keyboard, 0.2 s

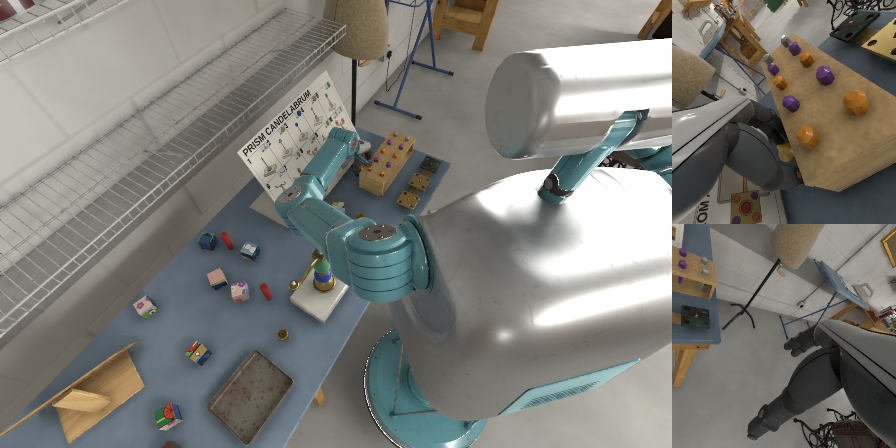R 506 674 756, 0 100 0, -22 0 97, 96, tips 15 -12 123, 21 106 124, 4 106 125. L 60 843 796, 0 100 0, -45 -1 -89, 42, tips 15 -18 124, 24 -75 125, 7 -75 125. Base. Camera 875, -2 83 56, 100 3 0

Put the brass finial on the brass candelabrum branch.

L> f1 w1
